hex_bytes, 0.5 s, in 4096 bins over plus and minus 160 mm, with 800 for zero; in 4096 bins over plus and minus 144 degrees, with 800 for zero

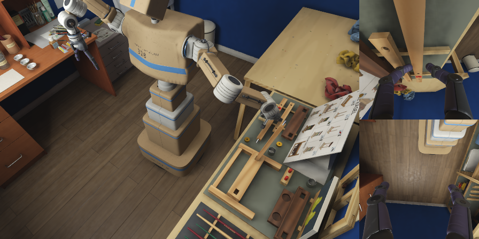R -530 768 999, 0 100 0, 83 0 -56, 126, tips 0 -74 146, 0 74 147. L 437 1051 814, 35 82 46, -79 0 61, 28, tips 0 23 146, 0 -22 147. Base. Camera 1100, -5 79 62, 100 6 0

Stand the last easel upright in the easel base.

8008008008008008000008008008008008008008487E985E800800800C77800800800800800800800800800
